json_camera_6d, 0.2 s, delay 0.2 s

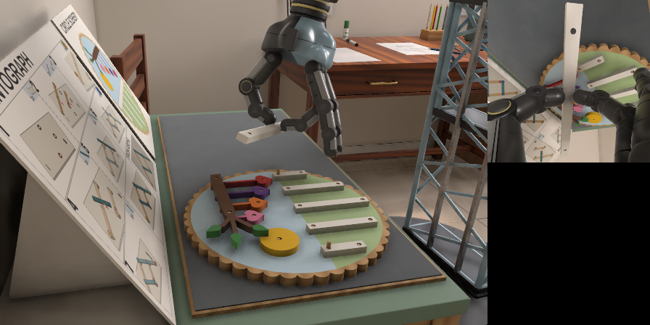R 55 -60 739, -25 94 22, 91 31 -29, 9, tips 0 -17 158, 30 99 175, 0 15 160, -30 99 175. Camera 1123, 2 -91 -42
{"arm": {"position": [0.055, -0.060, 0.739], "rotation": [0.338, -0.131, 0.932, 0.907, 0.310, -0.286], "gripper": 0.009, "thumb": [0.000, -0.017, 0.158], "index": [0.030, 0.099, 0.175], "middle": [0.000, 0.015, 0.160], "ring": [-0.030, 0.099, 0.175]}}

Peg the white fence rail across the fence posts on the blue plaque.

{"arm": {"position": [0.071, -0.029, 0.696], "rotation": [0.022, -0.271, 0.962, 0.989, 0.144, 0.018], "gripper": 0.000, "thumb": [0.000, -0.012, 0.155], "index": [0.030, 0.099, 0.175], "middle": [0.000, 0.007, 0.156], "ring": [-0.030, 0.099, 0.175]}}
